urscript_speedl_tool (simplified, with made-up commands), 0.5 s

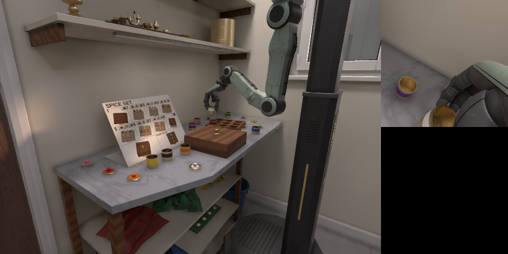R 142 239 1341, 0 100 -1, -67 1 74, 44, tips 20 23 148, 31 86 150, 8 87 150, -13 52 67. Base. Camera 402, 0 27 96, 100 0 0

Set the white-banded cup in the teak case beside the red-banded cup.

speedl(in_tool([-0.222, 0.124, 0.049, 0.00, 0.00, 0.50]), a=5)
rq_move(190)
set_thumb([0.000, 0.000, 0.000])
set_index([0.000, 0.000, 0.000])
set_middle([0.000, 0.000, 0.000])
set_ring([0.000, 0.000, 0.000])
set_base([0.000, 0.000, 0.000])
